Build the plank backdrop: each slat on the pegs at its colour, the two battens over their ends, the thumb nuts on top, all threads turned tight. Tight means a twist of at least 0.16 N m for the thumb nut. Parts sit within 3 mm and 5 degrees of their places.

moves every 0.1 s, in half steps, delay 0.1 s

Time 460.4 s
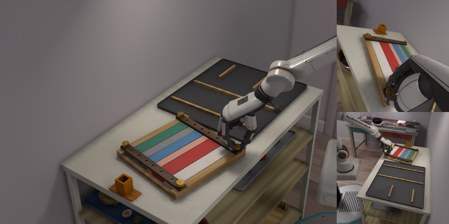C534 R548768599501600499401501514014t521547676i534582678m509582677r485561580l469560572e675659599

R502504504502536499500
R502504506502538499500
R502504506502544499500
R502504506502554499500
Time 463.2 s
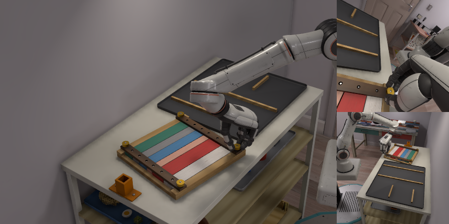C534 R548768599500600500592500539016t520545677i534583678m508583678r485561580l469560572e616669594

Rt500502500i500499500m500499500
Rt500499500i500501500m500501500
Rt500499500i500501500m500501500
Rt500498500i500502500m500502500
Rt500498500i500503500m500503500
Rt501493500i500509500m500510500r500499502l501498503
R503498501500502500500t501495500r501495505l501497504
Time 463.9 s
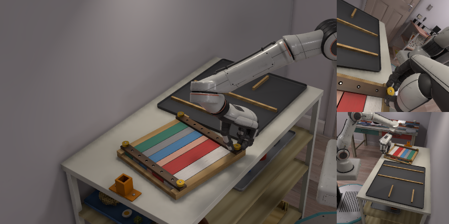C534 R548768599500600500592500539022t520543677i534586678m508586678r485561580l469560572e616669594

Rt501498500m500505500r500497508l501497508
Rr500499505l500500505
R503496501500498500500r500500503l501499503
R500488500501494497500r500500503l501500502
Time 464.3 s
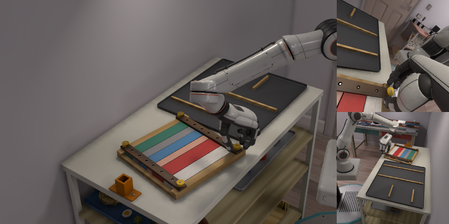C534 R548768599501600500592500538033t521539677i534593678m508593678r486557588l469557580e616669594

R498482501501492497500m501500500l500500502
R498482501501492497500r500500503l500500502
R498484501501492497500r500500503l500500502
R501490502501496497500r500500503l501500502
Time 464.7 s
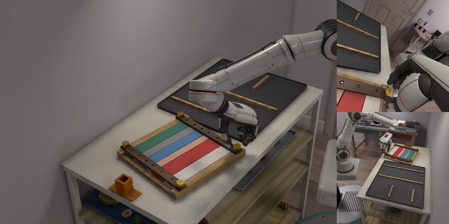C534 R547765599503600501590497544032t521539677i534593678m509593678r486557591l469556582e616669593

R503496501l501500502
R503498501
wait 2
Rt500506500i500495500m500495500
R501498502t500511500i500490500m500489500
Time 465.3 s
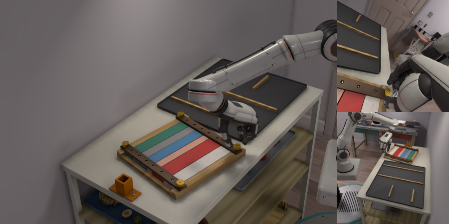C534 R547764599504600501589496545032t521540677i534593678m509593678r486557594l470556585e615669593

Rt500503499i499499499m500499499
R501498502500496500500t501508498i499496499m499496498r500500498l500500498
R503496501500484500500t500504500i500496500m500495500r500500501l500499500
R502496499501468502500t500502501i500497501m500497501r500500501
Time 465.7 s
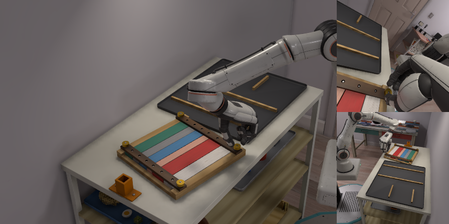C534 R547764599504600501588496547016t522549676i533586677m509586677r486557593l469556584e615669593

R504496498501450502500t500501501i500496501m500497501l501500501
R504498500500436500500t500504498i500498499m500498499r500500499l501500500
R504498500502432499500t500502500i500498500m500498500r500500499
R503498501503430501500r499500500
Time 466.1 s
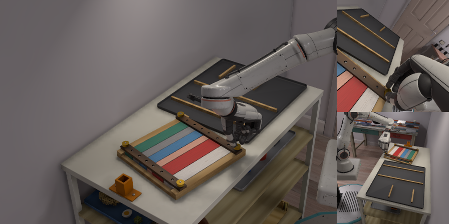C534 R547764598503600503557496582007t522553676i534581678m509581677r486557593l470555584e625665591

R503496501501430502500r500500501
R504496500500428500500
R504498500500428500500
R505498502501430502500
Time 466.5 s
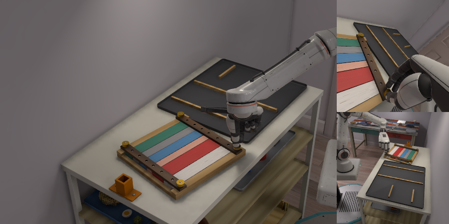C534 R547764598502600504512496599008t521552677i534582678m509581678r486557594l470555584e636661592

R503496503499430503500
R503496503499430503500
R503498503501430502500
R503498503501430502500
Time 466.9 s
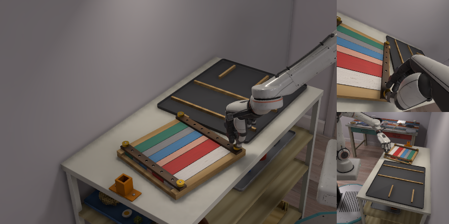C534 R548764598500600503459497591008t521552677i534582678m509581678r486557594l470555584e654658598

R503498503498430501500
R503498503498432501500
R503498503499438503500
R503498503499442503500
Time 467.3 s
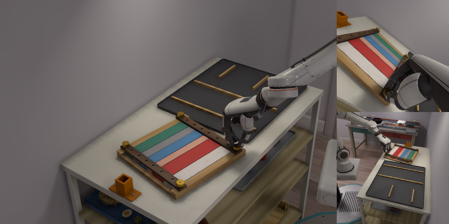C534 R548764598499600503418498557008t521552677i534582678m509581678r486557594l470555584e670659602

R503498503498450501500
R502496504496462502500
R500496504496468502500
R502498504498470501500
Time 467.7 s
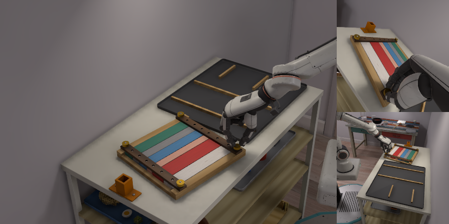C534 R548764598498600502403498525008t522552677i534582678m509581678r486557594l470555584e678660601

R501498502498470501500
R501498502498470501500
R501498502498472501500
R501498502498472501500
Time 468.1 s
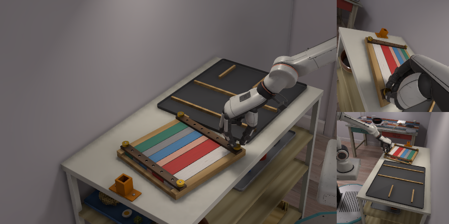C534 R548764599498600501400498502008t521552677i534582678m509581678r486557594l470555584e679660599

R499498503498470501500
R498500501498470501500
R500500500498466501500
R501498502498462501500
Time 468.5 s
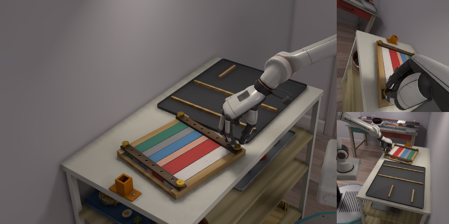C534 R548764599497600500403497476008t521552677i534582678m509581678r486557594l470555584e675659597

R501498502498460501500
R501500502499456498500
R499498503499448498500
R499500503498440501500
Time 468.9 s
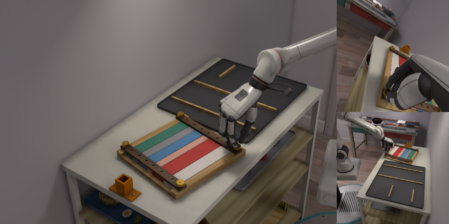C534 R548763599497600500414498449008t522552677i534582678m509581678r486557594l470555584e669658597

R502500504497434499500
R502500504499430498500
R499500503499428498500
R499502503498428496500
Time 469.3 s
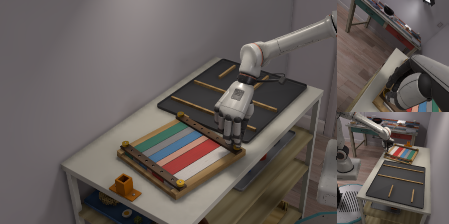C534 R548763599497600498450497413008t522552677i534582678m509581678r486557594l470555584e654658601

R500502504500430496500
R502500504500430496500
R501500502500430496500
R500502500500432496500
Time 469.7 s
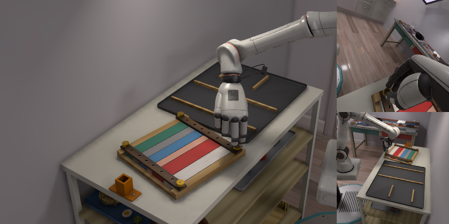C534 R547763599499600497503497400008t522552677i534582678m509581678r486557594l470555584e636661606

R501502502500446496500
R501502502501462497500
R503508501501480497500
R504514500
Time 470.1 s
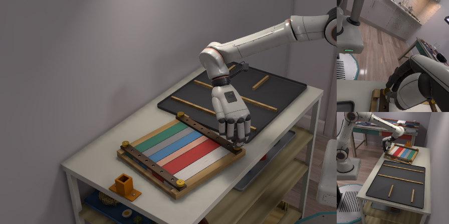C534 R547764599500600496538497408008t522552677i534582678m509581678r486557594l470555584e625665608

R503516503501504497500
R503516503502510499500
R502516506502520499500
R504514505502528499500m500502502
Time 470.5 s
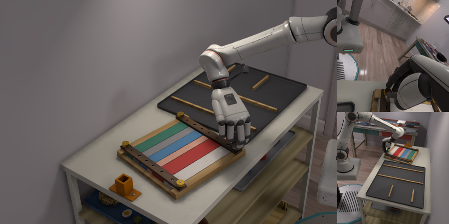C534 R547766599501600496531496405007t522552677i534582678m509579676r486557594l470555584e625665608

R504514505502542499500m500503503
R504514505502554499500
R506514504502558499500m500504504
R506514504503558501500t499500500
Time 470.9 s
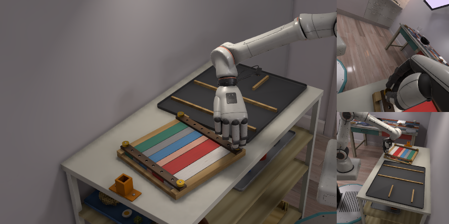C534 R547766599500600496500496400007t522552677i534582678m509579676r486557594l470555584e631662608

R506514504503558501500t499500499m500505504
R505516502502558499500
R505516502502558499500m501506504
R505516502502558499500m501507505
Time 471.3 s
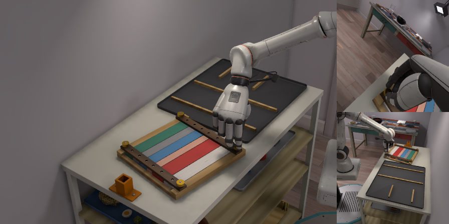C534 R547765599499600497457496410008t521551676i534582678m508578676r486557594l470555584e645659604

R505516502502558499500t499502500m501508506
R507516501502558499500
R507516501502558499500t500502500m500509506
R506518500502556499500m500510506
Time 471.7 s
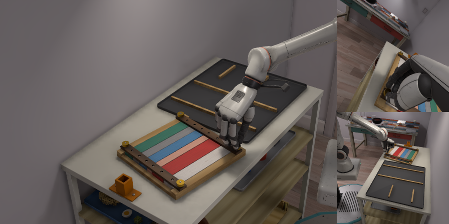C534 R547765599497600498422496437007t520552676i534582678m509579677r486557594l470555584e659658599

R506518500502552499500
R506518500501548497500m501511506
R506520500501542497500m501512506
R506520498501534497500t501500500
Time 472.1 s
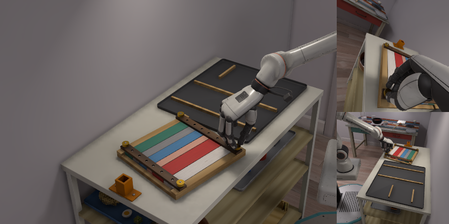C534 R548765599497600499404496471006t521552676i534582678m509579677r486557594l470555584e671659597

R506520498501528497500m501512506
R504520500501528497500m501513506
R506520500499530498500
R504520500499528498500
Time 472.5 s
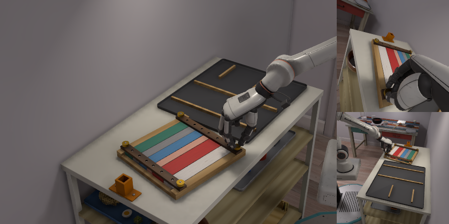C534 R548765599496600500400496494007t521553676i534582678m509579677r486557594l470555584e677660598

R504520498500526496500m500513506
R504520498500528496500t501499500m500514506
R503520501499528498500
R503520501499530498500m501514507
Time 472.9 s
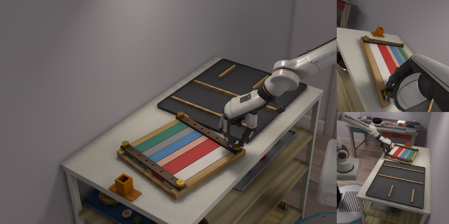C534 R548765599496600501401496514008t522552676i534582678m509582678r486557594l470555584e678660599

R501512502499534498500t500499501m500498500
R501512502502536499500m500490495
R501512502502542499500t501499501i500499499m500490495
R498512501502550499500t501498501
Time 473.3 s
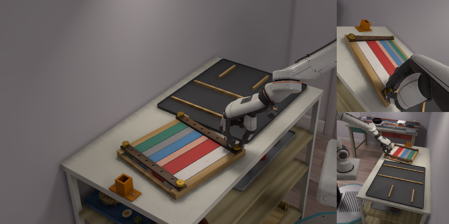C534 R548766598497600501408497539009t521553676i534582678m509585680r486557594l470555584e677660602

R498512501502558499500m500498499
R498512501502560499500
R498512501502558499500
R498512501502558499500t502498501
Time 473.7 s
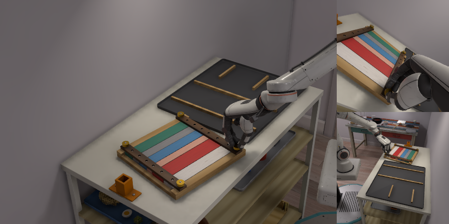C534 R548766598498600502433497574008t520552677i534581678m509582678r486557594l470555584e667658602

R498512501502558499500
R498512501502560499500
R498512501502560499500
R499512503502558499500t503498501m499499500
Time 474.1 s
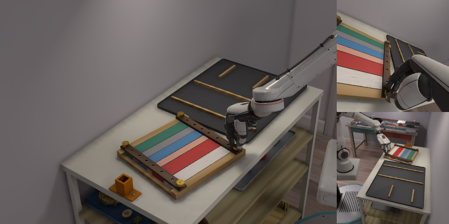C534 R548766598499600503471497596008t520552677i534581677m509582678r486557594l470555584e653658598

R499512503502558499500m499498500
R499512503501560497500
R499512503499558498500
R499512503500558500500
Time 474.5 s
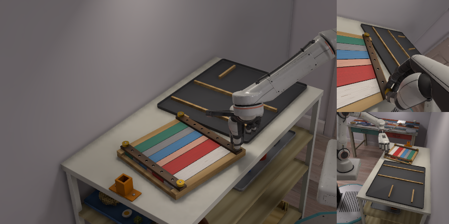C534 R548766598501600503515497599007t521553677i534581677m508582679r486557594l470555584e639660593

R499512503502542499500t503497501m501498499
hold
Rt503496501
Ri500500501m500497499
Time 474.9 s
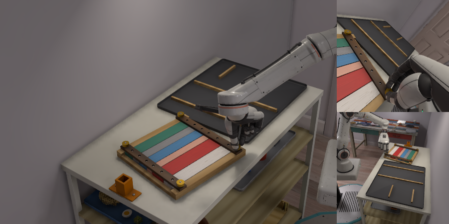C534 R548766598501600503538497592008t521552677i534581677m509583679r486557594l470555584e630663591

R499510503m500496498
R499508503500518500500i500501501
R499508503500542500500t501503499i500501500
R497508503500554500500t500504499
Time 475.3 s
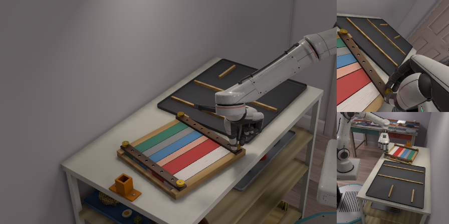C534 R548766598502600503547496588013t523547678i534581678m509582678r486557594l470555584e629663591

R497506503500558500500t500505499m500496499
R497506503500558500500t500505499
R499506503500560500500t500506499
R499506503500550500500t500506498m499494498
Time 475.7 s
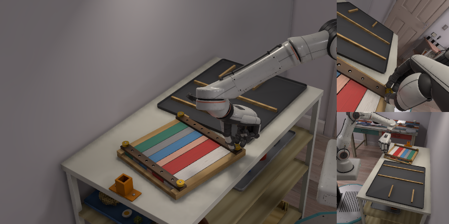C534 R547767598504600502580496560013t522548678i534582678m509583678r486557594l470555584e618668591

R499506503501538502500t500507498
R500506504499522503500i499499500
Rt499507498m500493498
Ri499498499
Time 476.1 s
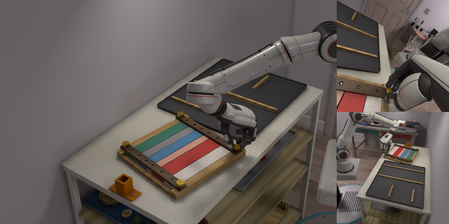C534 R547767599504600501592496539012t522549677i534582679m508583678r486557594l470555584e614670593

R501506502500500500500t500508498
Ri500498499m500492497
Rt499509497i500497499
R501498502
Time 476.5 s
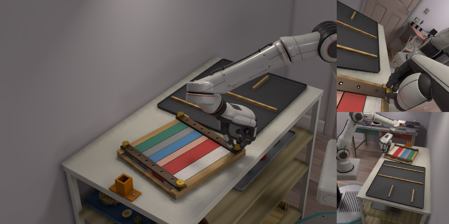C534 R547767598504600501592496539012t522549677i534582678m509583679r486557594l470555584e613670593

R501488502m500492497
R501484502t500506498
R500486504t501501500m500496498r500500499
R497490503501488502500t500495502i500501501m500499499
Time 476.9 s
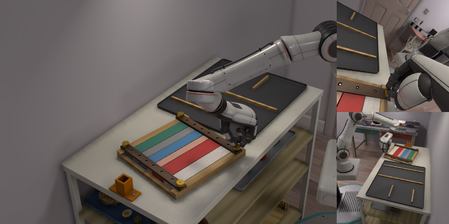C534 R547765598504600501592496539001t521557674i533580677m509578677r486557594l470555584e614670593

R501494502501474502500t500495502m500504501
R504496500501456502500m500503501
R504498500500438500500
R504498500502430499500
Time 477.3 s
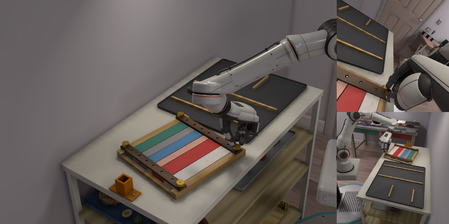C534 R547764599503600502579497561007t521552676i533581678m509581678r486557594l470555584e618668592

R504498500503428501500
R504498500501428502500
R503498501501428502500
R503498501501428502500
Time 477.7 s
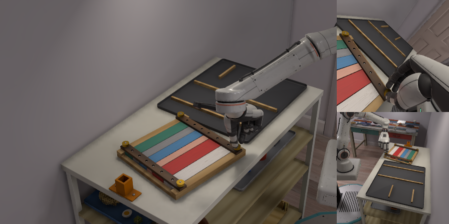C534 R547764598502600503535496594007t521552676i533581678m509581678r486557594l470555584e630663591

R504498500500428500500
R505496502500428500500
R503496503501430502500
R503498503499430503500
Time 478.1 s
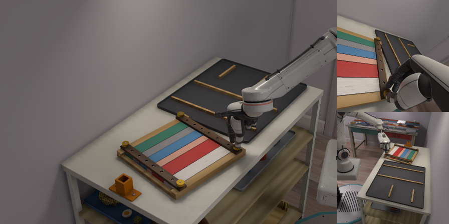C534 R547764598501600504480497598007t521552676i533581678m509581678r486557594l470555584e646659595

R503498503499428503500
R504498505499428503500
R505498502499428503500
R503498503499432503500
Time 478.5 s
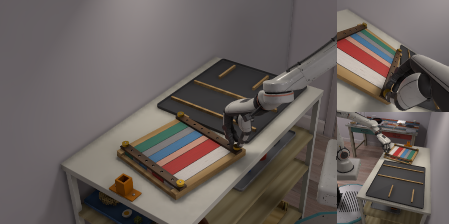C534 R548764598499600503431497572007t521552676i533581678m509581678r486557594l470555584e664658601

R503498503498438501500
R503498503498444501500
R502498504499456503500
R502498504499466503500
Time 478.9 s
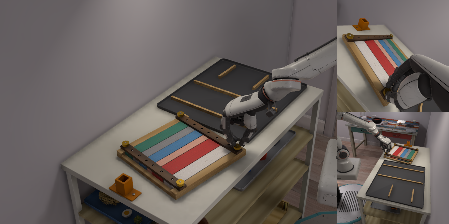C534 R548764598498600502406498534007t521552676i533581678m509581678r486557594l470555584e676660602

R501498502498470501500
R501498502498470501500
R501498502498470501500
R501498502498470501500
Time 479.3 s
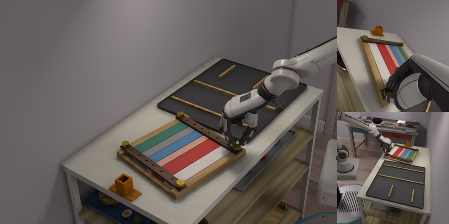C534 R548764599498600501401498511007t521552676i533581678m509581678r486557594l470555584e679660600

R501498502498470501500
R501498502498470501500
R501498502498472501500
R501500502498468501500
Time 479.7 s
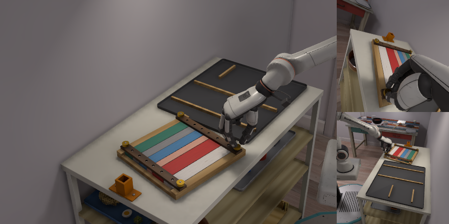C534 R548764599497600501401497488007t521552676i533581678m509581678r486557594l470555584e678660598

R501500502498464501500
R498498501498462501500
R498498501499460498500
R499500503500452500500
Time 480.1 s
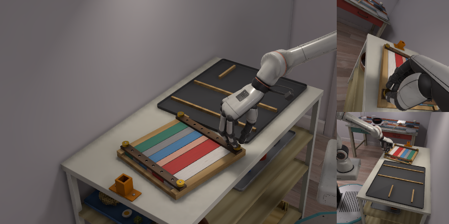C534 R548764599497600500408497462007t521552676i533581678m509581678r486557594l470555584e672659597

R502500504498444501500
R502500504497436499500
R499500503499432498500
R499500503499430498500
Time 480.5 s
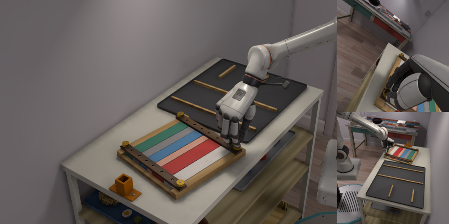C534 R548763599497600498433497425007t521552676i533581678m509581678r486557594l470555584e660658599

R502500504498426496500
R502502504500428496500
R499502503500430496500
R501500502500428496500
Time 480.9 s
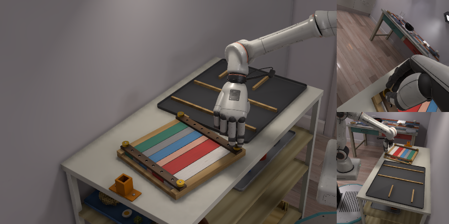C534 R547763599498600497482497402007t521552676i533581678m509581678r486557594l470555584e642659605

R501500502501426497500
R501502502501440497500
R501502502500454496500
R501506502500472496500
